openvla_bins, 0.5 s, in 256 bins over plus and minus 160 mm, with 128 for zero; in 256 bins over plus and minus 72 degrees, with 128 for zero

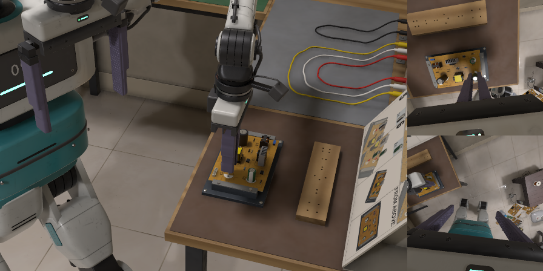R -180 -48 953, -2 78 62, -71 43 -56, 128. L 50 52 1250, -2 78 62, -29 59 -75, 14. Base. Camera 877, 2 -78 -62

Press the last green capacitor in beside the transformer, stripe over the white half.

128 128 128 128 128 128 255 127 140 137 128 128 128 0 128 128 128
